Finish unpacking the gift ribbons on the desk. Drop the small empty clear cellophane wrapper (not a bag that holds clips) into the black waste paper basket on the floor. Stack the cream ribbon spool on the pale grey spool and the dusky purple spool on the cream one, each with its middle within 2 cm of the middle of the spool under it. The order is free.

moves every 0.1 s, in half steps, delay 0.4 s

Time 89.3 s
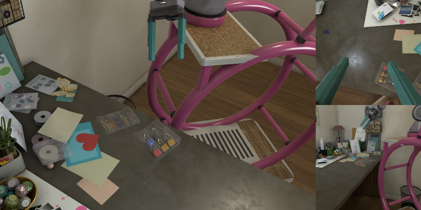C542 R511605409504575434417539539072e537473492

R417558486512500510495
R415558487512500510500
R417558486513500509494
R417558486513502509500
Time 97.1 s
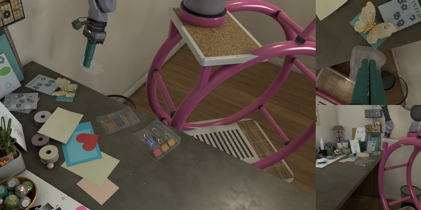C542 R447665480477595480436501577001e483516463

R514558591502520499500
R514566582502520499500
R513574576500520500500
R511580571500522500500
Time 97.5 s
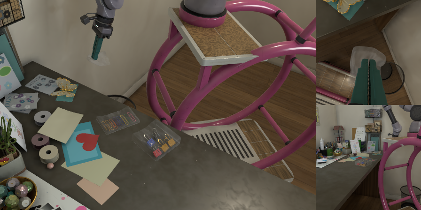C542 R450673505476596485447500585001e471526470

R510584564502520499500
R511590557502520499500
R510594551500520500500
R509596545500518500500
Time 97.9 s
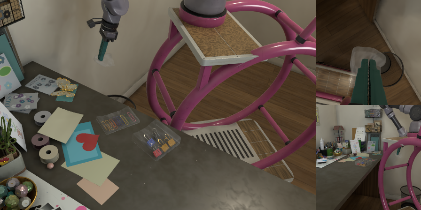C542 R453685522476596488458500591001e457545480

R508596543500518500500
R507596541502518499500
R508598543502518499500
R508596543501518502500
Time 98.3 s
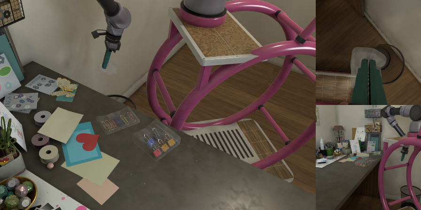C542 R455705536475597492473501596001e449568489

R507596541500518500500
R507598541502518499500
R508596543502518499500
R508596543500518500500
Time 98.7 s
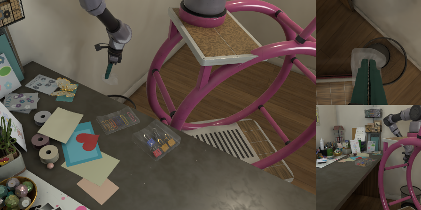C542 R456730547475597496488501599001e447590498

R507596541500518500500
R508594538502518499500
R508588538502516499500
R508574534501514502500
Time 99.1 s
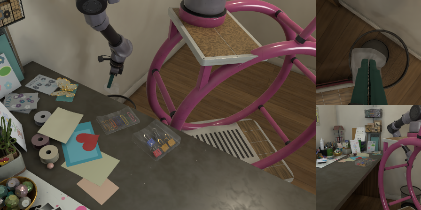C542 R458753557475597500502501600001e450610509

R504560527501512502500
R502540517500508500500
R503522510
R503508505
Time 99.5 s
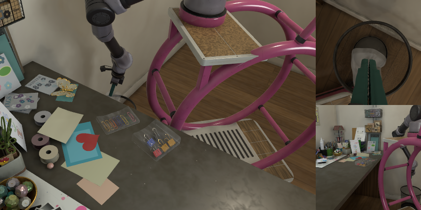C542 R459774565476597503515500599001e456627522

hold
hold
hold
hold
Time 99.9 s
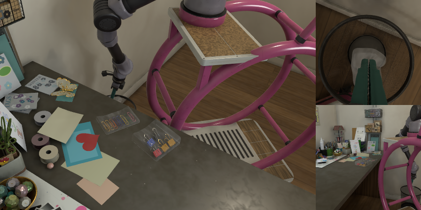C542 R460785570477597505521501598001e461635528

hold
R501496497
hold
R501496497
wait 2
R500498500500502500540
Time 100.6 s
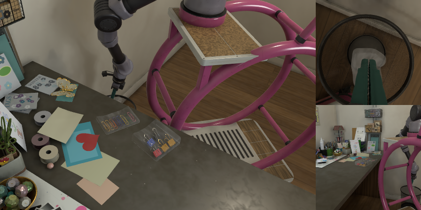C542 R460785570476597505521501598001e461635529

R500498500500502500540
R502498499501500502540
R502498499503500501540
R502496499502500499522
R500496500
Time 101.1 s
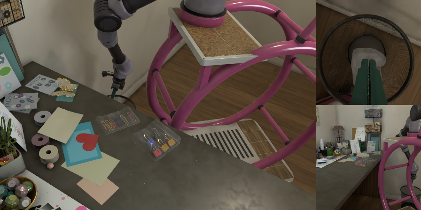C542 R460785570476597505521501598001e461635528

hold
hold
hold
hold
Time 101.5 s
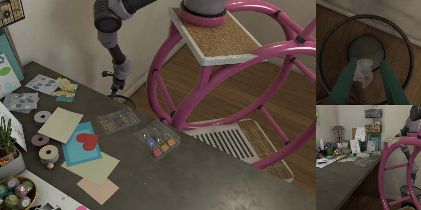C542 R460785570476597506522500598041e461635527

hold
hold
hold
hold
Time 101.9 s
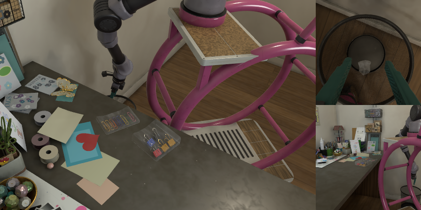C542 R460785570477597505522500598061e461635528

hold
hold
R498472487498496501500
R496442475498490501500
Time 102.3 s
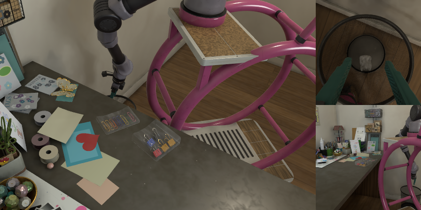C542 R460785570477597505522500598061e461635528

R494418465501484502500
R496404460501482502500
R495396458498480501500
R495396458498480501500
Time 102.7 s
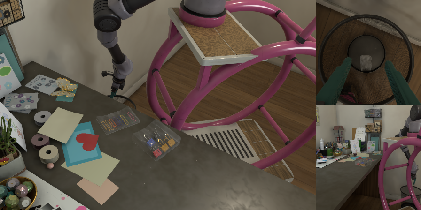C542 R460783569476597505521500598061e460633527

R494396456498480501500e476420443
R495396453498480501500e481418445
R496398455498480501500
R494398456500480500500
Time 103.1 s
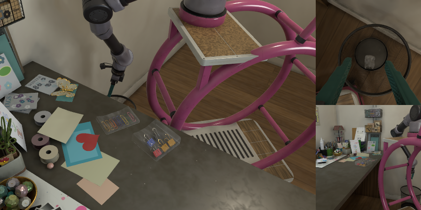C542 R458763561475597501508501600061e452618515

R494398456500480500500
R496396455498480501500
R496396457498480501500
R495398458499480503500
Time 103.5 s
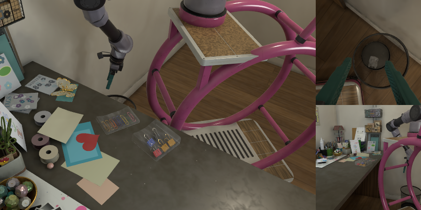C542 R457743552474597497494501600061e448600503

R495400453499480503500
R495400449498480501500
R493402445498480501500
R493408441498478501500
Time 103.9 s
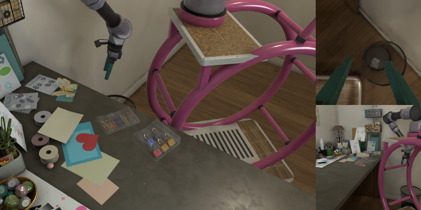C542 R456718541474596492477502597061e447579494

R491412433498478501500
R490418427498478501500
R490424418498476501500
R490432413498476501500
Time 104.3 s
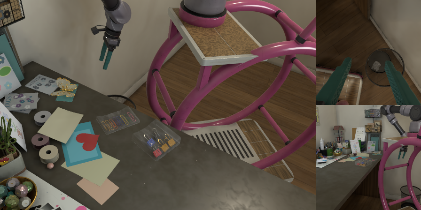C542 R454699532474596489465502593061e452556485

R488440405498476501500
R488450401501476502500
R487460397499478503500
R486468395498478501500
